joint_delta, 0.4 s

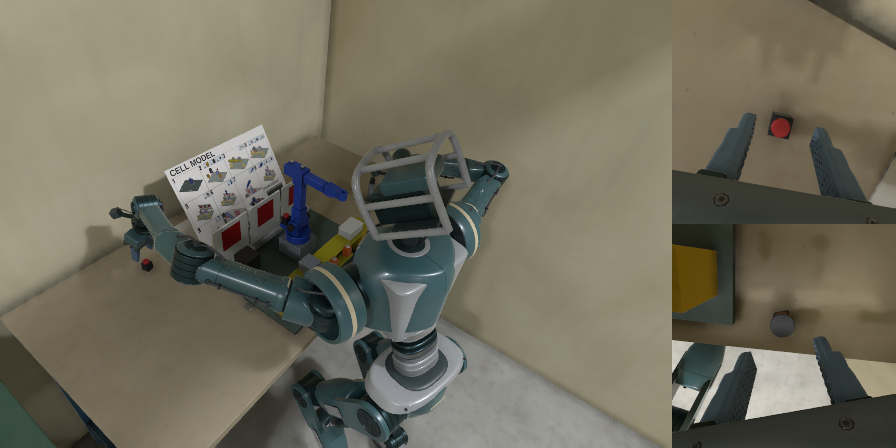R joints 109 78 -97 132 -79 96 21, 319 -294 119, 0 0 -100, 56 -83 -1, 52. L joints 104 41 -122 50 -77 66 35, 642 446 76, 26 14 -95, 47 -88 0, 50. Torso joints 292. Base. Camera -382 635 1029, 55 -52 -65, -63 -77 9

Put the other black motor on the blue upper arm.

R500499500500500500502500 L487501504496504492487500 B500500500
